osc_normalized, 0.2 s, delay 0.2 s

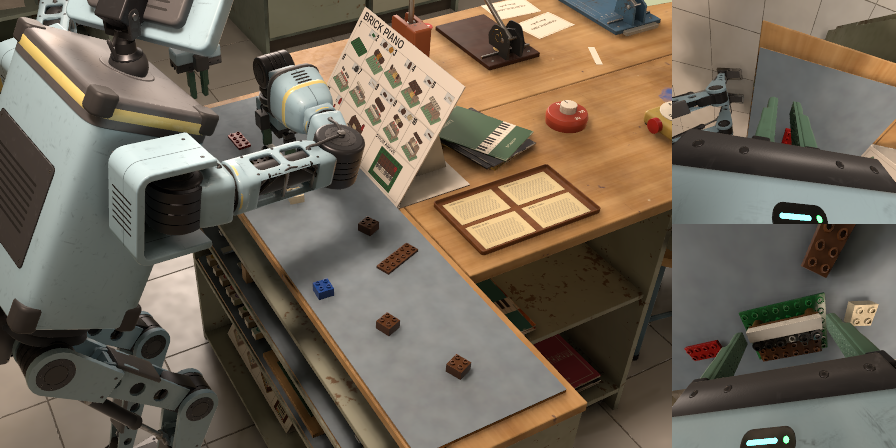R 465 46 863, 0 -1 -100, -13 -99 1, 105. L 429 333 895, 0 0 -100, 99 -13 0, 18. Base. Camera -414 -1357 1993, 46 62 -63, 80 -60 0

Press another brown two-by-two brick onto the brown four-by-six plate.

[-0.024, -0.226, 0.072, 0.000, -0.002, 0.162, -0.91, 0.000, 0.000, 0.000, 0.000, 0.000, 0.000, 0.68, 0.000, 0.000, 0.000]
